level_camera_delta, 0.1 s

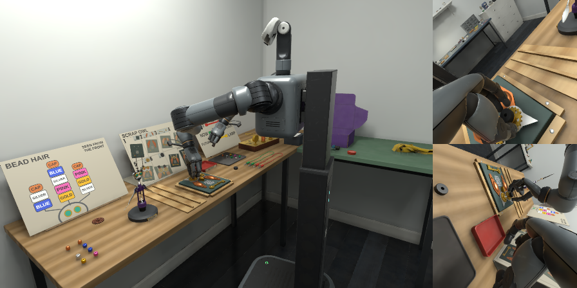R -32 460 1585, -39 90 20, -41 3 -91, 29, tips 17 15 108, 27 77 109, 6 44 74, -13 40 67. L -141 521 1269, -2 100 0, -54 -1 84, 31, tips 17 -23 124, 26 -70 124, 6 -70 124, -13 -42 60. Base. Camera 1378, -1 28 96, 100 4 0

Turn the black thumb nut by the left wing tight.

R500500500500500500499t500500500i500500500m500499499r500500500 L498500500501448500501t500500500i500499501m500500500r500501505 B500500500
